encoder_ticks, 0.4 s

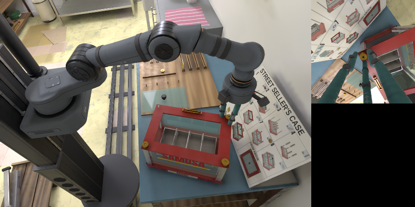R joints -20 33 66 44 -24 83 147, 700 -64 200, 0 1 -100, -8 -100 -1, 37. Torso joints 879. Base. Camera 441 -501 875, -3 63 -77, 99 -8 -10
1825,2424,2797,2551,1780,2994,3720,37,879,0,0,2048

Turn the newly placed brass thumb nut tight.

1900,2329,2759,2634,1801,2936,3132,37,879,0,0,2048
